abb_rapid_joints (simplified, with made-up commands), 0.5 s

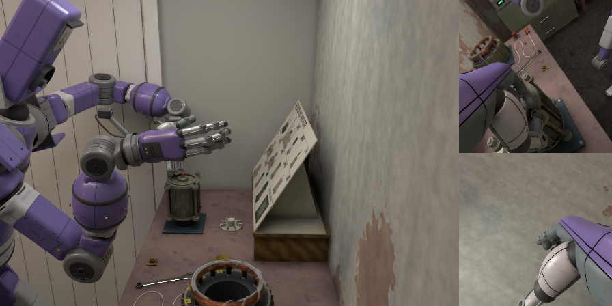R joints 60 -3 15 136 8 -70 79, 545 -237 489, 83 53 18, 52 -85 10, 96, tips 15 -12 123, 21 106 124, 4 106 125, -13 107 122. L joints 127 68 -113 95 131 -69 -80, 443 273 164, -1 1 -100, 9 100 1, 9, tips 17 -30 107, 18 -64 108, 7 -44 74, -10 -41 66. Torso joints 448. Base. Camera 525 -1099 747, 7 93 -35, 100 -8 0
T_ROB_R: MoveAbsJ [59.8,-2.9,14.9,135.7,7.8,-70.0,79.2], v10, fine, tool0;
T_ROB_R: g_MoveTo 96.0;
T_ROB_R: Set_thumb [15.0,-12.1,123.1];
T_ROB_R: Set_index [21.1,105.7,124.2];
T_ROB_R: Set_middle [4.0,106.3,125.3];
T_ROB_R: Set_ring [-12.5,106.7,121.6];
T_ROB_L: MoveAbsJ [126.9,67.7,-113.0,94.7,131.0,-69.1,-79.9], v10, fine, tool0;
T_ROB_L: g_MoveTo 8.7;
T_ROB_L: Set_thumb [17.2,-30.1,106.7];
T_ROB_L: Set_index [17.6,-63.9,108.1];
T_ROB_L: Set_middle [6.5,-43.7,74.1];
T_ROB_L: Set_ring [-10.0,-40.5,65.9];
Set_torso [448.5];
Set_base [0.0,0.0,0.0];

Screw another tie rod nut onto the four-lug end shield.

T_ROB_R: MoveAbsJ [59.8,-2.9,14.9,135.7,7.7,-69.9,79.2], v10, fine, tool0;
T_ROB_R: Set_thumb [14.9,-12.0,123.1];
T_ROB_L: MoveAbsJ [134.5,82.2,-118.8,118.5,93.5,-44.9,-8.6], v200, fine, tool0;
T_ROB_L: g_MoveTo 8.5;
T_ROB_L: Set_thumb [17.7,-29.3,106.8];
T_ROB_L: Set_index [18.3,-64.3,108.1];
T_ROB_L: Set_middle [5.7,-43.1,73.8];
T_ROB_L: Set_ring [-10.0,-40.5,66.0];
